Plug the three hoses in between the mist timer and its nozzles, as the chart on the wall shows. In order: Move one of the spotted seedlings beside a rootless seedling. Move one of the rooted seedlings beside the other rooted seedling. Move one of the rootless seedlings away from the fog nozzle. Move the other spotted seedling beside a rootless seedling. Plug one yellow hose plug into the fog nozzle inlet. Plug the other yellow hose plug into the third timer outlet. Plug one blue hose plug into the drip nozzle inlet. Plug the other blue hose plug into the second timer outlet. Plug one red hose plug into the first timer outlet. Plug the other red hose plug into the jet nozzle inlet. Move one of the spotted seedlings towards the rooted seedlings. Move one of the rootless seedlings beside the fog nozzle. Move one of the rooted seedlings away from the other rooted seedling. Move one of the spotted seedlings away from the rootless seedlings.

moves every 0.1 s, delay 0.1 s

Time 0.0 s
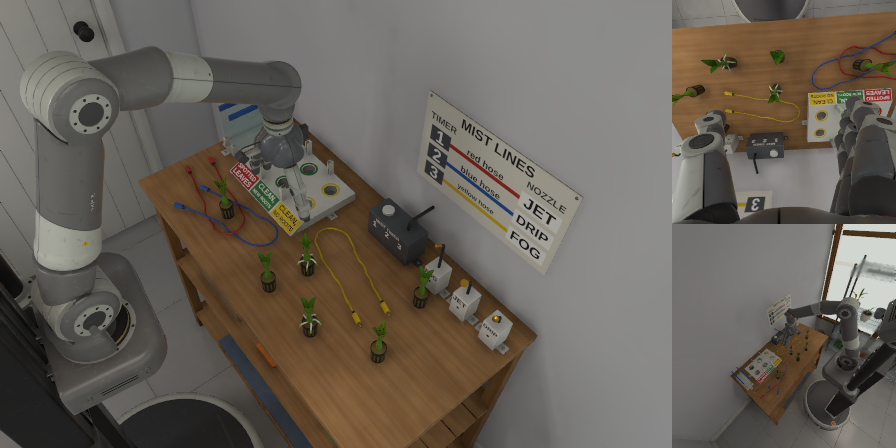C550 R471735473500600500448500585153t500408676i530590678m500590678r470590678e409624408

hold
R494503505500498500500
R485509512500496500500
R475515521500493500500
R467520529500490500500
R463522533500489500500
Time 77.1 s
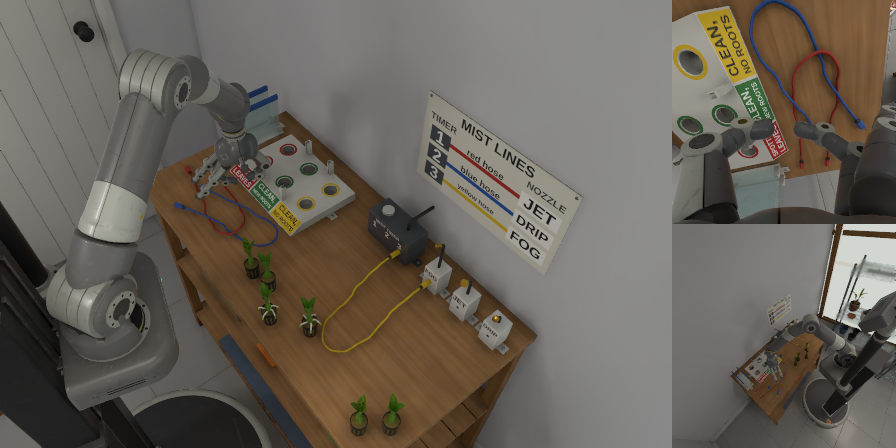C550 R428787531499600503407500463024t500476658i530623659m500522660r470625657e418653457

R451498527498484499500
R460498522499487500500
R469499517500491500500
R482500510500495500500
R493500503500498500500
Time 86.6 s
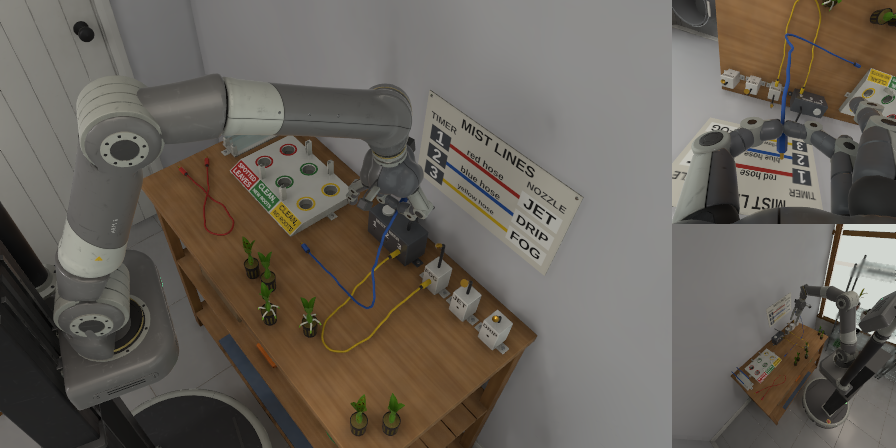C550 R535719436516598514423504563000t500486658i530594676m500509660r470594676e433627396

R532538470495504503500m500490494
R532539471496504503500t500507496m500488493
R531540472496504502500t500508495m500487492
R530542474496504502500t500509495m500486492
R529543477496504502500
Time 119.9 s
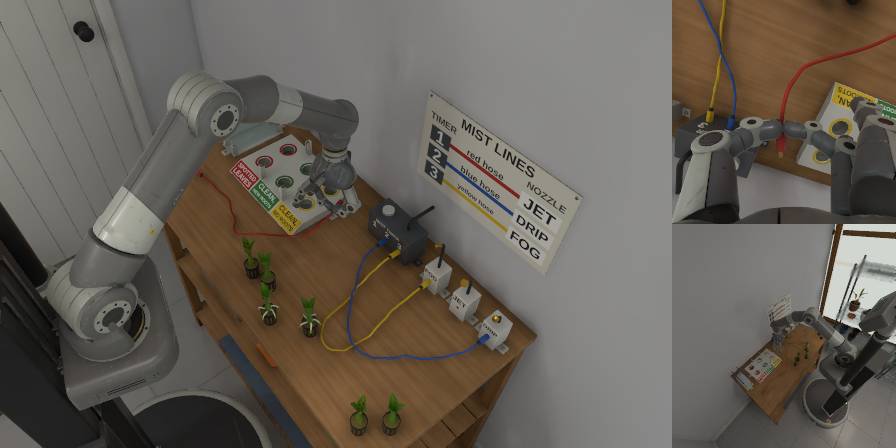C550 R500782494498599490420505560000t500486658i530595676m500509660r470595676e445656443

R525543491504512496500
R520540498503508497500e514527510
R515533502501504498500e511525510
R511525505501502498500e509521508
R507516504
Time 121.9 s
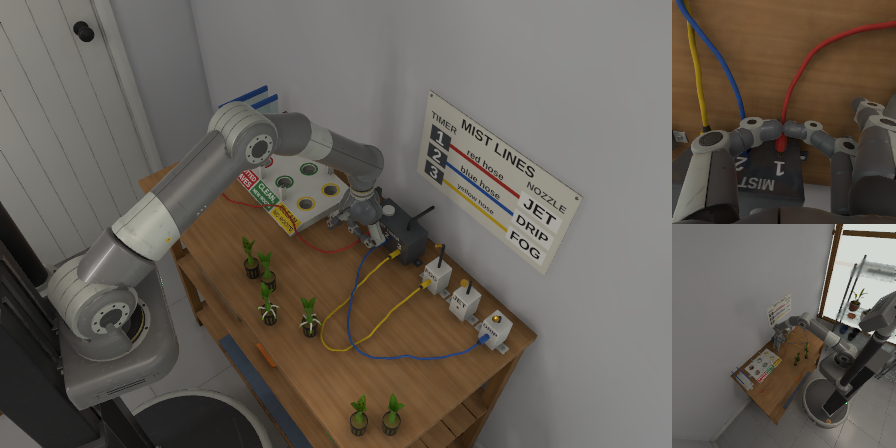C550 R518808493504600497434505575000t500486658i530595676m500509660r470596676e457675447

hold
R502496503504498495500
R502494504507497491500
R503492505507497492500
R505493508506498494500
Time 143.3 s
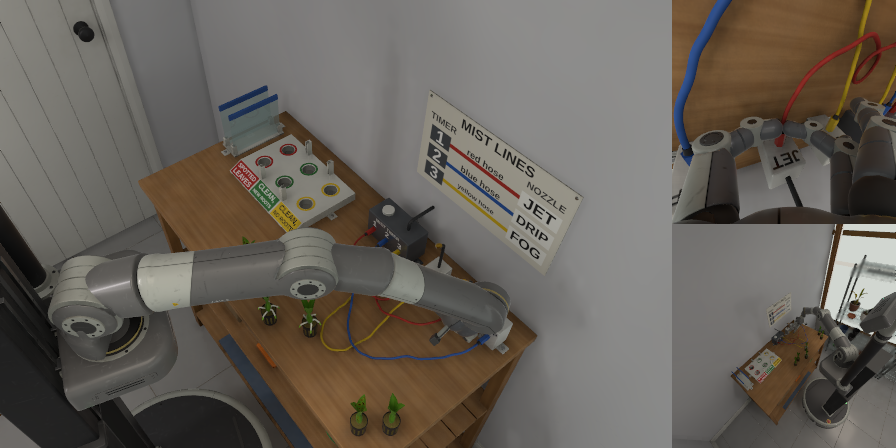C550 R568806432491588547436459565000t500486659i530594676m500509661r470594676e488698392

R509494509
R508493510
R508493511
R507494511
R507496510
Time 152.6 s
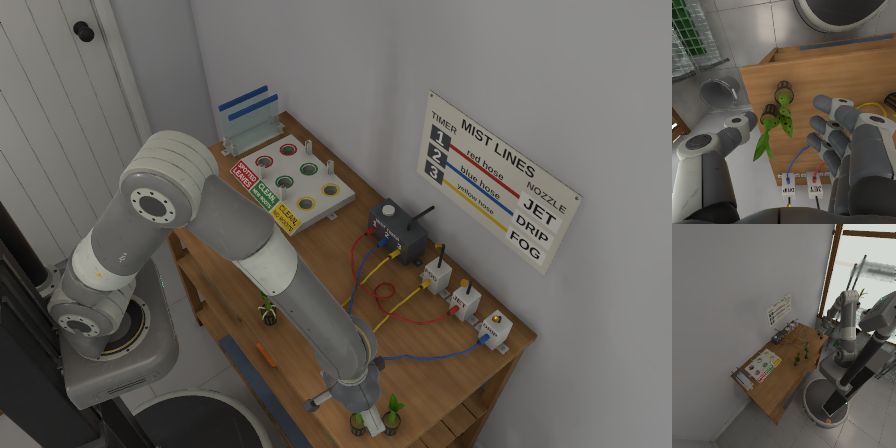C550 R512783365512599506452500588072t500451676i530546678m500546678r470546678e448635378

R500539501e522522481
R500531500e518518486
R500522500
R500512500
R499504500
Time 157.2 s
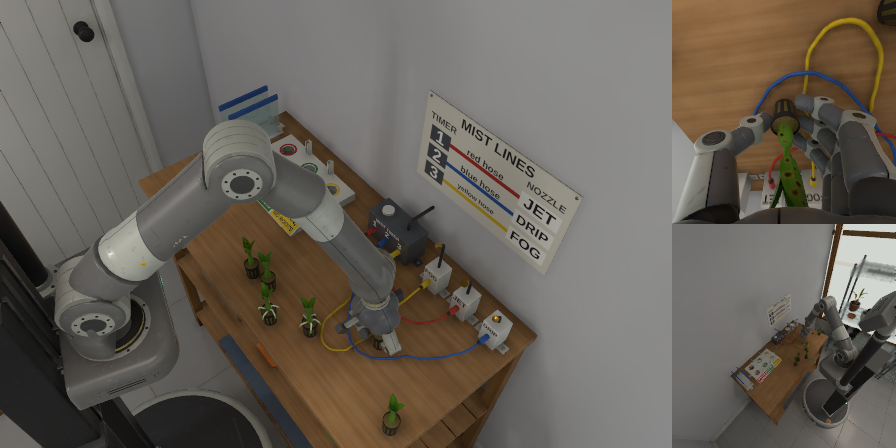C550 R526803416512599506453500588034t500472676i530522677m500529678r470522676e464652405

hold
hold
Rt500503499m500495499
Rt500501500m500499500
Rt500499500i500501500m500501500r500501500
Rt500497500i500503500m500503500r500503500
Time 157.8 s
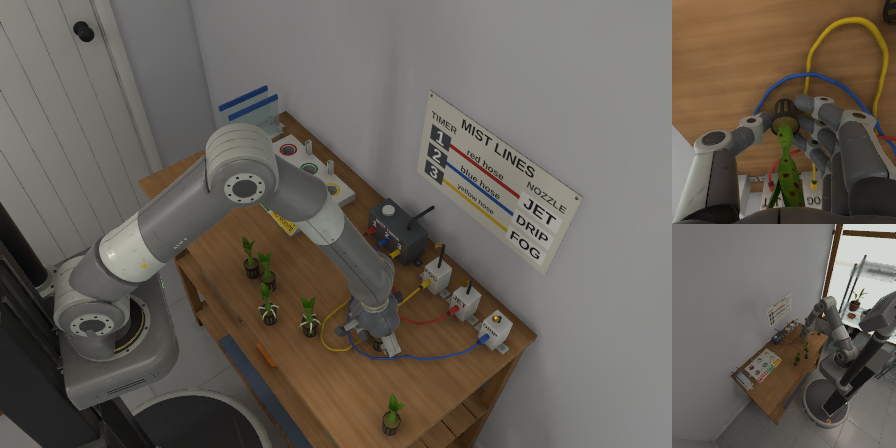C550 R526804415513599507453500588035t500472676i530522677m500530679r470523677e465652404

Rt500496500i500505500m500504500r500505500
Rt500492500i500509501m500507500r500508501
Rt500485500i500517501m500513500r500517501
Rt500484500i500519501m500513499r500518501
Rr500514501
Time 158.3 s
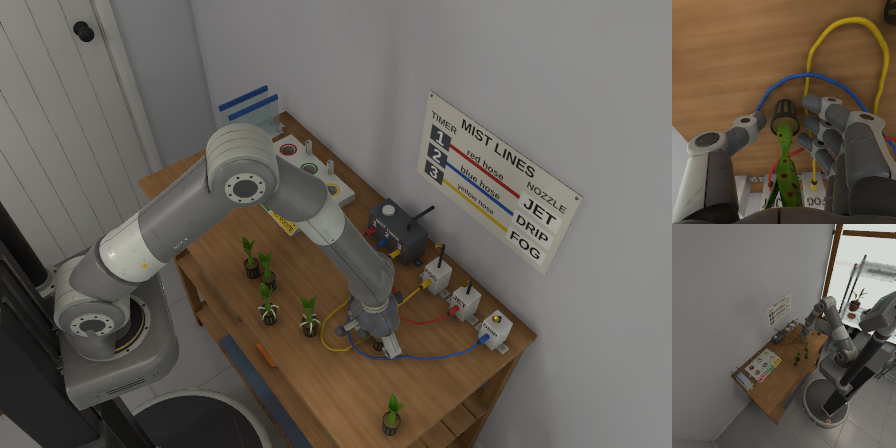C550 R526804415512599506453500588061t500458676i530539678m500542678r470539678e465652404

Rt500493500
Rr500504500
Rr500502500
hold
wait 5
R500493500
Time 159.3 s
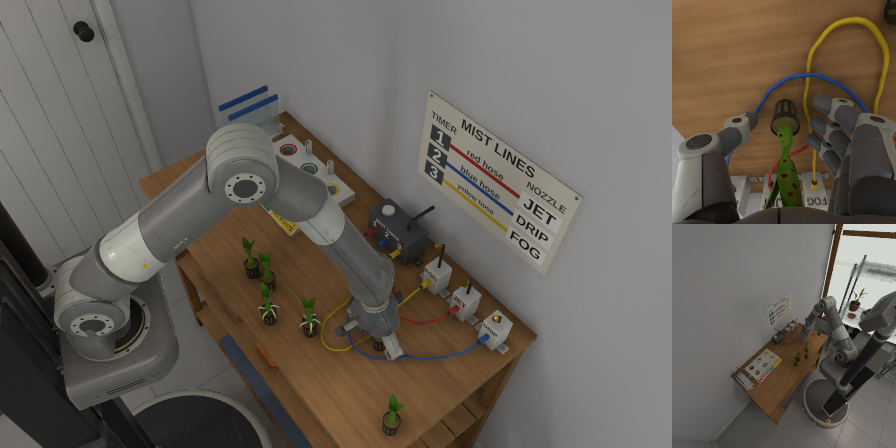C550 R526804415513599506453500588072t500452676i530546678m500547678r470546678e465652404

R500480500
R500465500
R499454500e473475502
R500448500e469473502
R500445501
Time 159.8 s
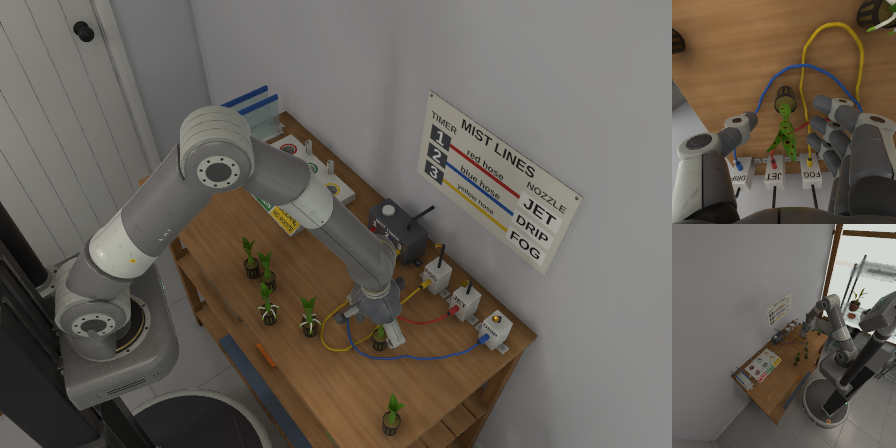C550 R526784416513599507453500588072t500452676i530546678m500547678r470546678e453641404

R501451489500499501500
R503467468500497501500
R505483451500496501500
R507491444500495500500
R507494444501494499500
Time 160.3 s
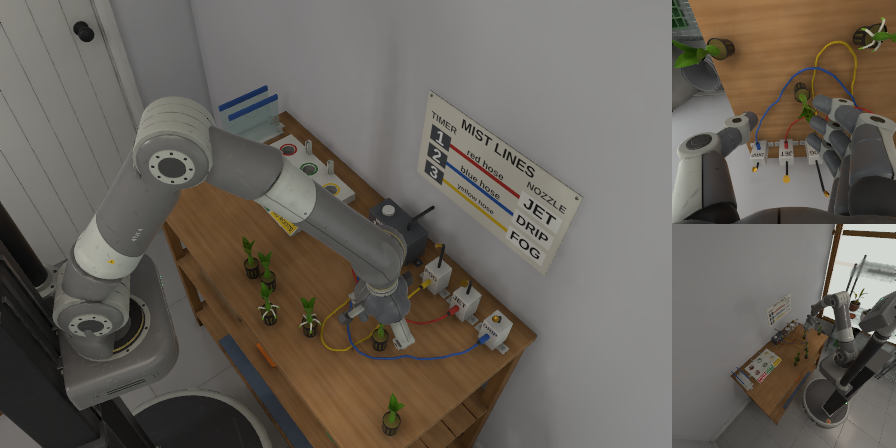C550 R528767397512599507447500585072t500452676i530546678m500547678r470546678e445634393

R505494444501494498500
R504496447500495499500e503502478
R502498453499495501500e505504483
R501501462499496502500e506505486
R500501470499498501500e505504487
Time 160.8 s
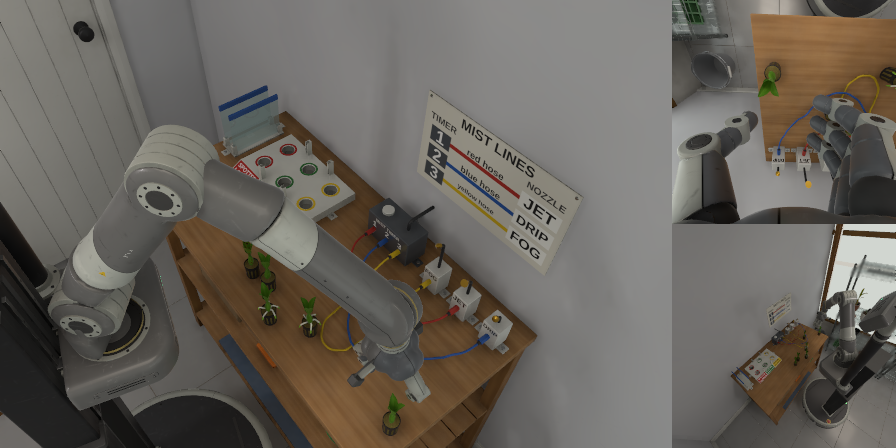C550 R530766370512599509439500579072t500452676i530546678m500547678r470546678e448635381

R500501480499499501500e502502489
R500500492
hold
hold
hold
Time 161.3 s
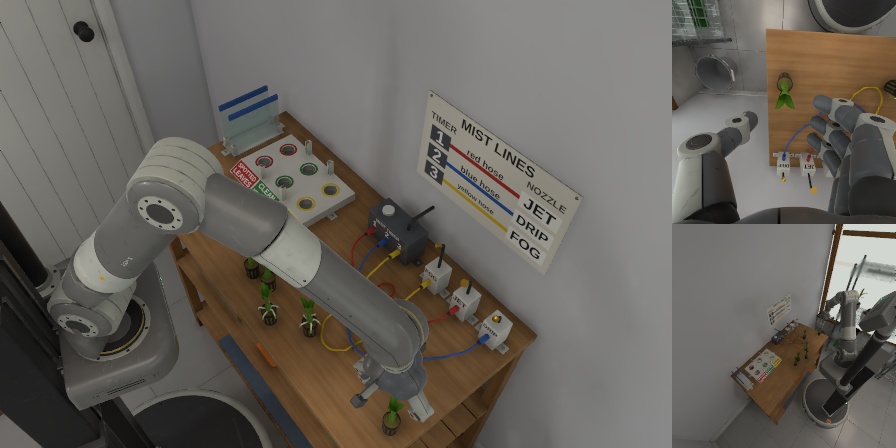C550 R530766365511599509438500579072t500452676i530546678m500547678r470546678e448636378

hold
R499510501
R499521501e508507493
R500531501500500499500e512511488
R500537500e515514484
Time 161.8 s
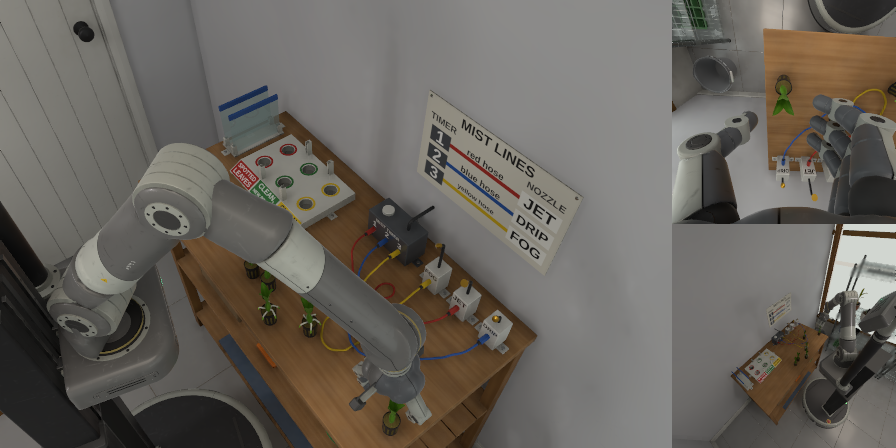C550 R530774365511599508438500579072t500452676i530546678m500547678r470546678e452639375

R499542500e519518483
R499544500
R499543501
R500538500
R500530500e513518488
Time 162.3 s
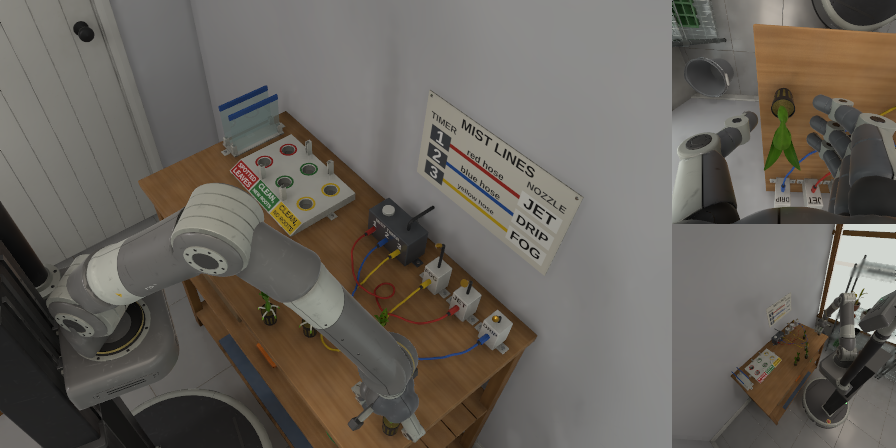C550 R530796366511599509438500579072t500452676i530546678m500547678r470546678e461648369

R500522500e509514489
R500511500
R500503501
hold
hold
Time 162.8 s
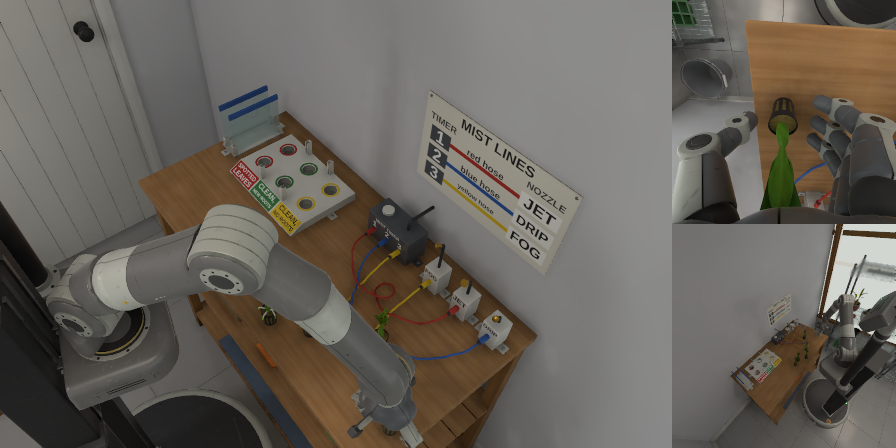C550 R530804366511599508438500579072t500452676i530546678m500547678r470546678e466654366

Rt500504500i500496500m500496500r500496500
Rt500512500i500488500m500488500r500488500
Rt500512500i500488500r500488500
Rt500512500i500488500m500488500r500488500
Rt500513500i500488500m500488500r500488500
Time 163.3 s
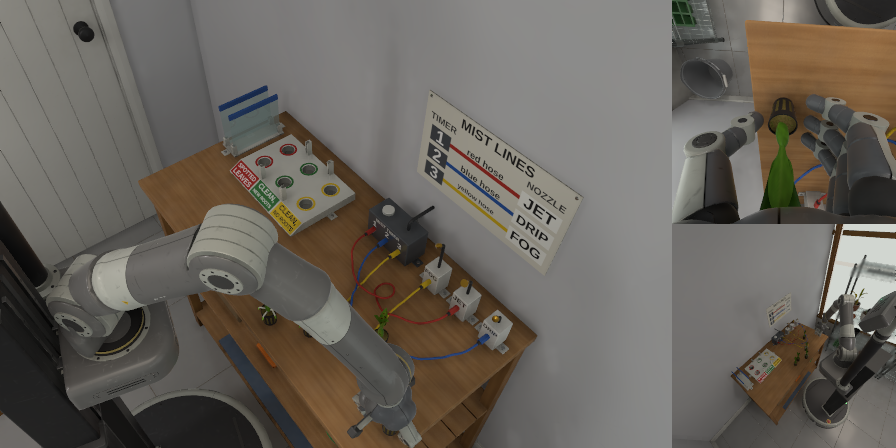C550 R530804366511599508438500579049t500463676i530534678m500535678r470535678e466654366

Rt500513500i500488500m500489500r500488500
Rt500503499i500499500m500499500r500499500
Rt500504498i500500499m500499499r500499499
Rt500506498i500499499m500496499r500499499
Rt500506498m500495499r500497499
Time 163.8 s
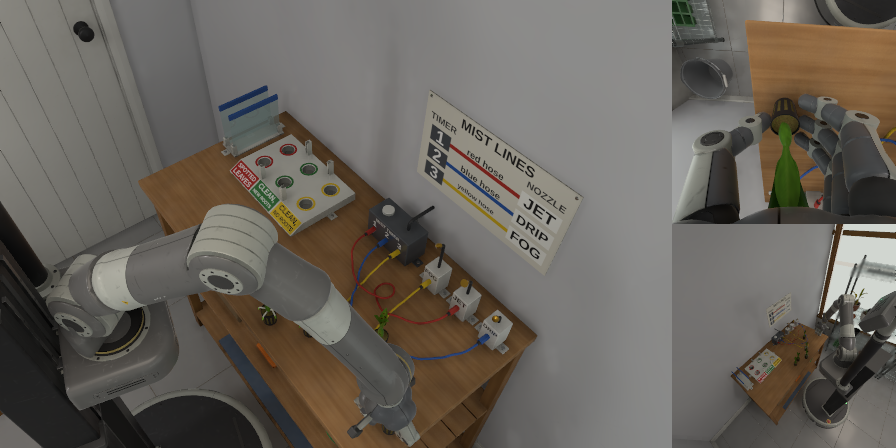C550 R530804366511599508438500579035t500472675i530526677m500529678r470526678e466654366

Rt500506499i500497500m500494499r500497500
Rm500493499r500497500
Ri500498500
Rt500505499m500492499
Rt500506499i500498500m500491498r500499500
Rr500499500
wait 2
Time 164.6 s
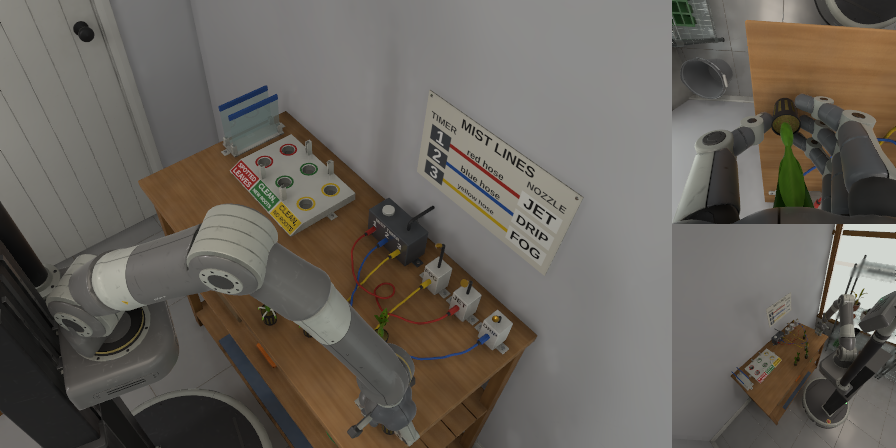C550 R530803365511599508438500579033t500473676i530522677m500529679r470522677e466654366

Ri500499500m500490498r500498500
hold
R500498500
R500488501
R501476503500499500500
R503463510499498501500
R507456518499496502500
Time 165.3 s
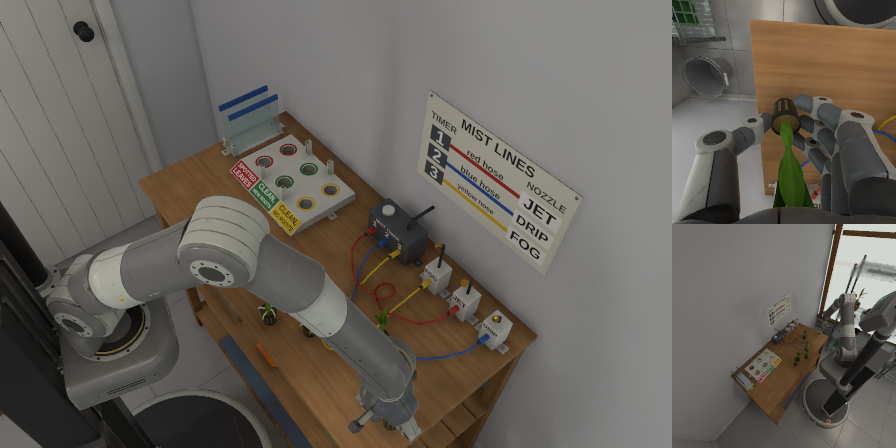C550 R530796366511599508437501578033t500473676i530521677m500529679r470520677e463651367

R513456529498494502500
R518460538498492503500
R524468545497491504500
R528476549497490504500
R530483551497490503500
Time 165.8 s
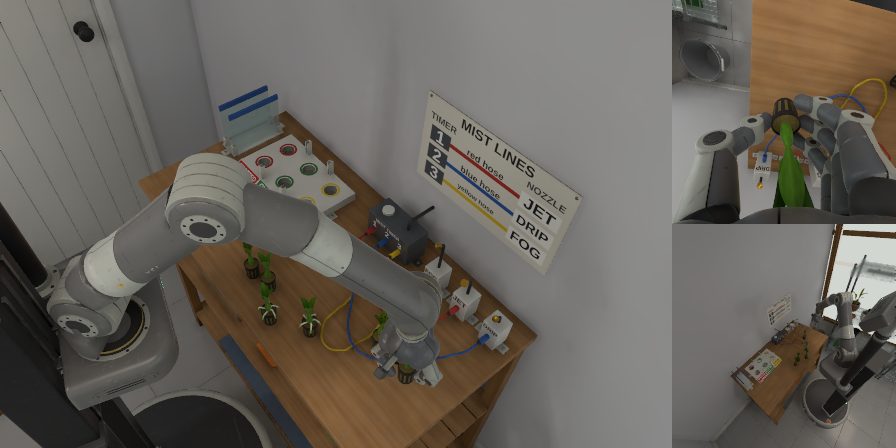C550 R540775386506600505427500569033t500473676i530521677m500529679r470520677e458643379

R530489551497490502500
R528498553498489501500
R523507554500489500500e519523527
R512517554502489499500e514519523
R502524552503489497500
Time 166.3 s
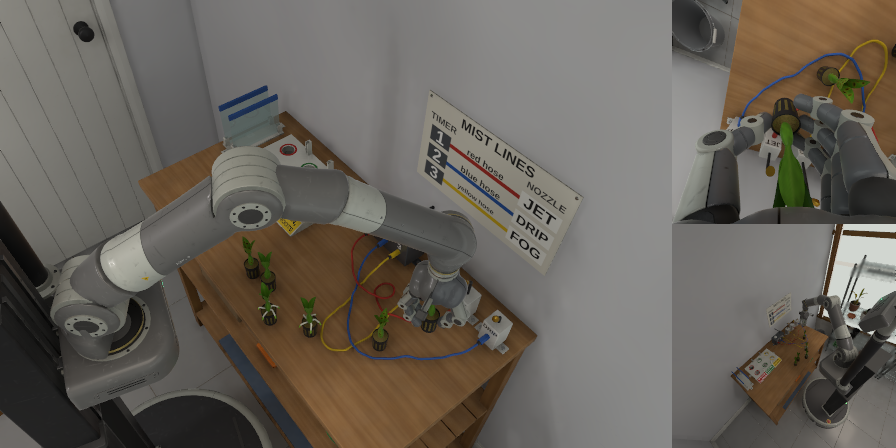C550 R554775418502600504414500550033t500473676i530521677m500529679r470520677e469656396

R494533546505491496500
R490541539506492497500
R490545527505494497500
R492545517504496498500
R495537508
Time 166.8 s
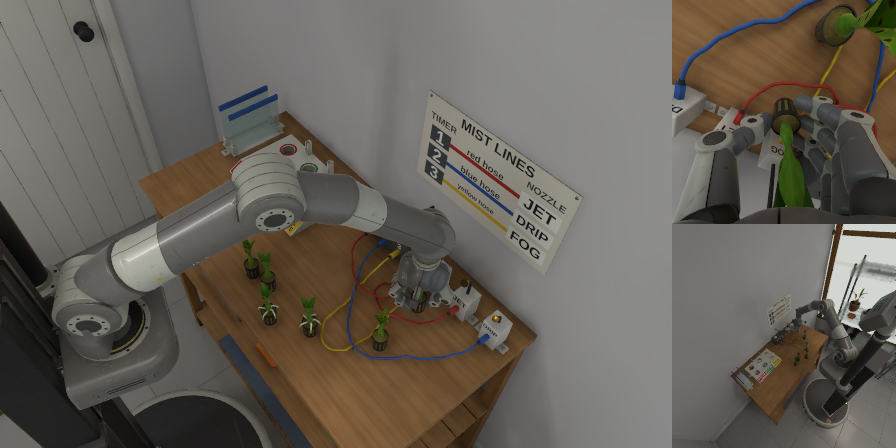C550 R550797437505599511407500538033t500473676i530521677m500529679r470520677e475666400

R498526503502499499500
R499513500
Rt500509498i500499500m500492498
hold
hold
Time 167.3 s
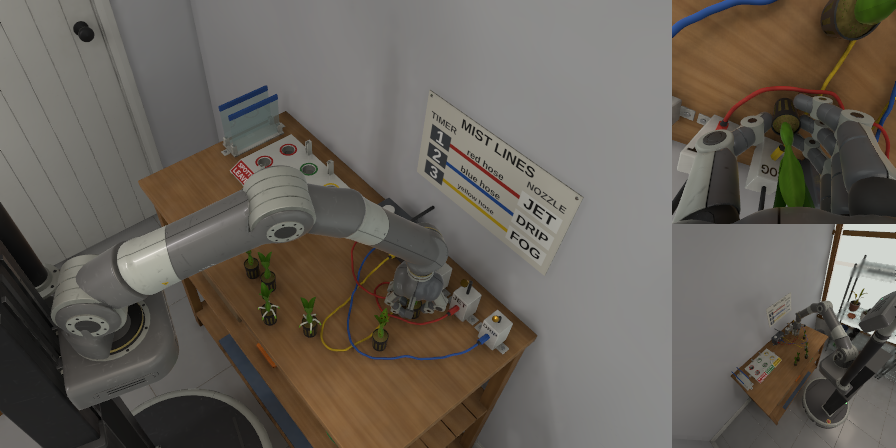C550 R549803438505599513407500537033t500474676i530520677m500530679r470519677e478669400

Rr500501500
Rt500500499i500506501m500497499r500507501
Rt500487500i500518501m500508499r500519501
Rt500478500i500525501m500515499r500525501
Rt500478500i500520500m500516499r500522500
Rt500486500m500510500r500512500
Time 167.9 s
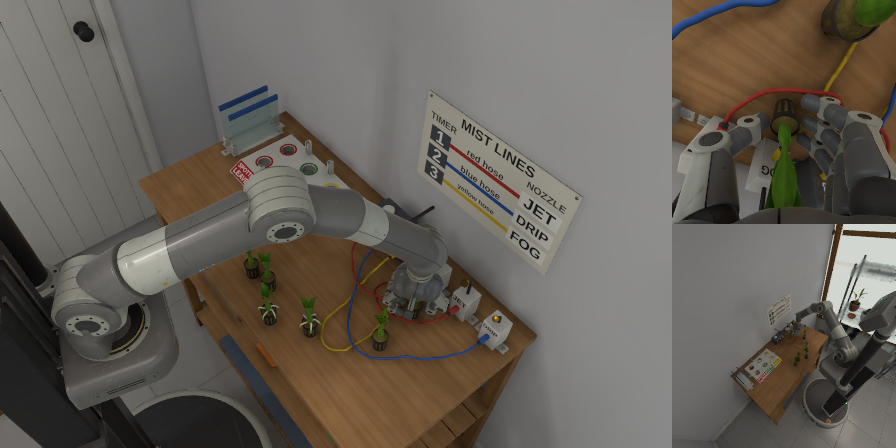C550 R549804438505599513407500537049t500465676i530535678m500537678r470535678e478669400

hold
Rt500498500
hold
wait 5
R500498500
R500486500
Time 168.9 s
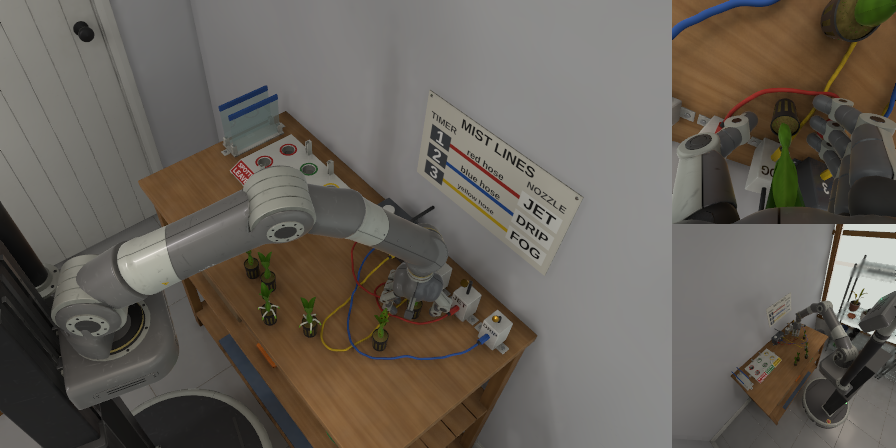C550 R549804438505599513407500537072t500452676i530546678m500547678r470546678e478669400

R500471500
R500457500
R499449500
R500445501e479472501
R497447501500503500500e478473503
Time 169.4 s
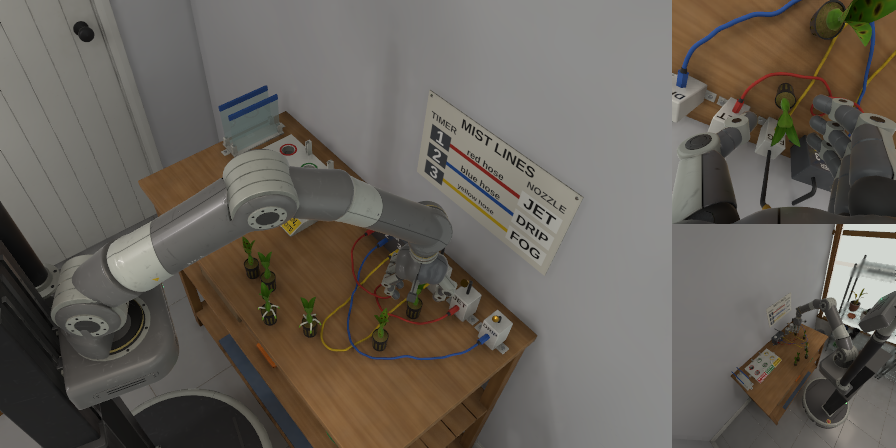C550 R549780438506599513407501537072t500452676i530546678m500547678r470546678e469656398

R483462500499516501500
R468480499499531501500
R460489499500538501500
R458490498500538501500
R459491497500538501500
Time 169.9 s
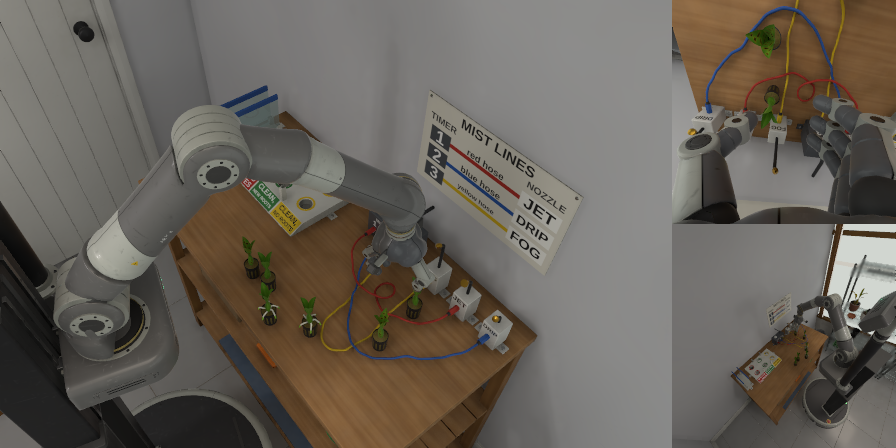C550 R533767437512599509440500580072t500452676i530546678m500547678r470546678e451639404

R459493497499538501500
R458495497499538501500
R459496497499538501500
R460497496500538502500
R461498496500538502500
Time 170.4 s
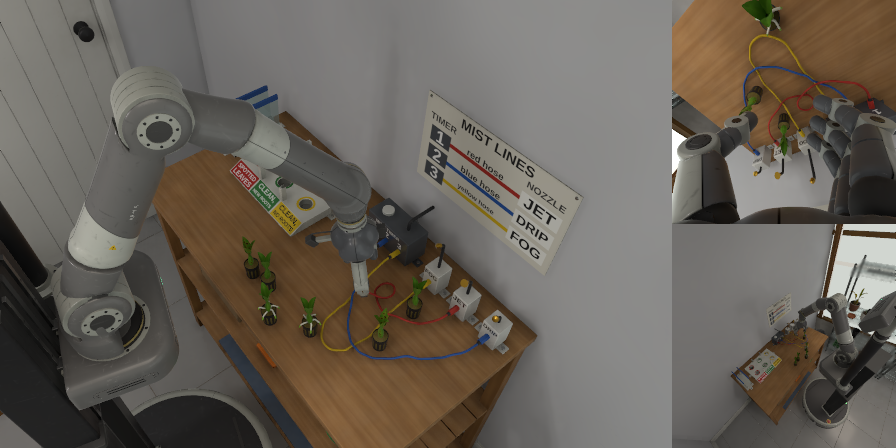C550 R512764435514599500502500600072t500452676i530546678m500547678r470546678e435631409

R462499496500538501500
R462500496500538501500
R463501497500539501500
R466502498500539501500
R467502499499538501500
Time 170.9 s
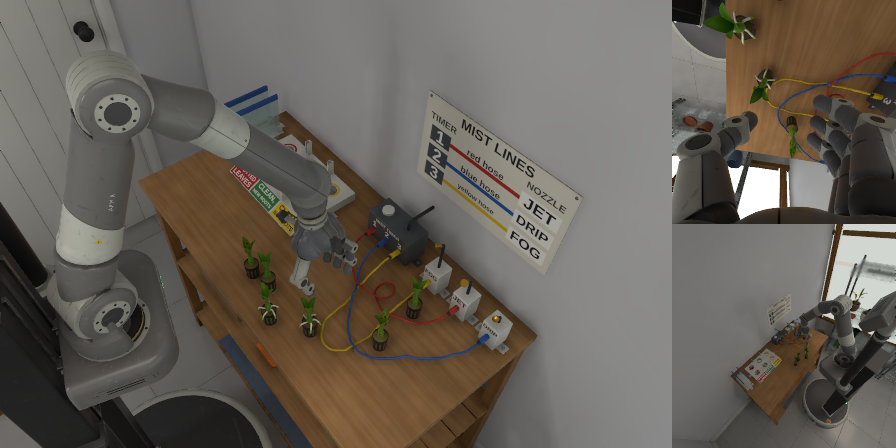C550 R489764433509599492575498566072t500452676i530546678m500547678r470546678e419625412

R468502501499538501500
R469501502500538501500e486498506
R470502502500538501500e487498505
R470502504499538500500
R471502504499538500500
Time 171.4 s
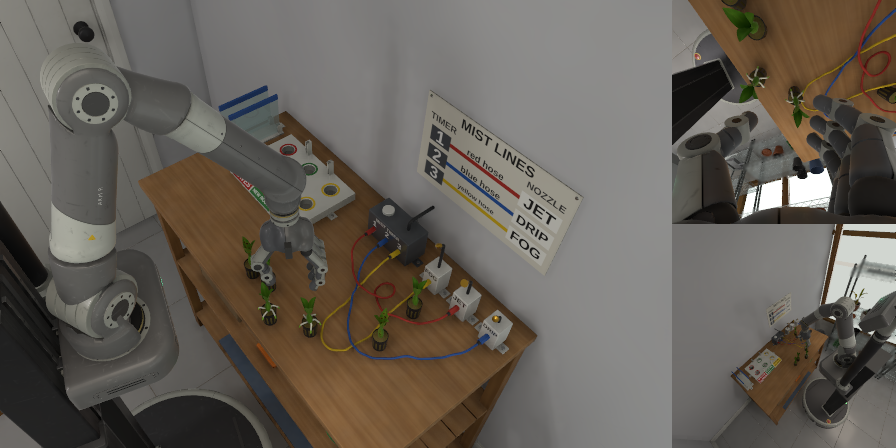C550 R472765433501599487600499499072t500452676i530546678m500547678r470546678e411624413

R473502503499535501500
R475502502499531501500
R480502501500525501500
R484501500500518501500
R491500500500509500500
